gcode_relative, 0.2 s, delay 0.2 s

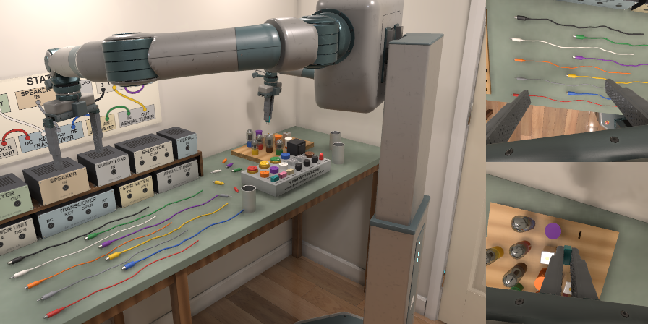R 641 -583 966, 12 -3 -99, -13 -99 1, 12. L 653 501 1143, 0 0 -100, 0 -100 0, 128. Base. Camera -340 1255 1577, 49 -79 -37, -86 -51 -3

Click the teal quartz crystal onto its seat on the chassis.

T1 G91 G1 X-24.8 Y40.8 Z2.1 A0.2 B0.5 C7.5 S0.0
